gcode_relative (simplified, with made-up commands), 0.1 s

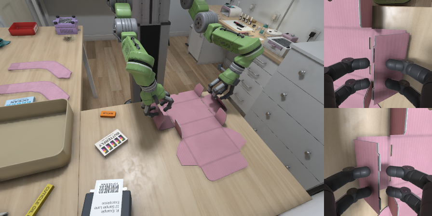R 527 -139 55, -2 34 -94, -3 94 34, 22, tips 18 -18 131, 18 20 131, -18 20 131, -18 -19 131. L 518 156 56, 1 -33 -94, -3 94 -33, 22, tips 18 18 130, 18 -20 130, -18 -20 130, -18 19 131. Base. Camera 972 -339 566, -63 30 -71, 35 93 8

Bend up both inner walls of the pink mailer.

T1 G91 G1 X0.0 Y5.8 Z-5.1 A0.0 B0.0 C0.0 S22.6
T2 G91 G1 X0.4 Y-5.9 Z-4.5 A0.0 B0.0 C0.0 S23.5
T2 M100 (thumb) 0.3 1.4 0.2
T2 M100 (ring) 0.0 1.1 -0.9
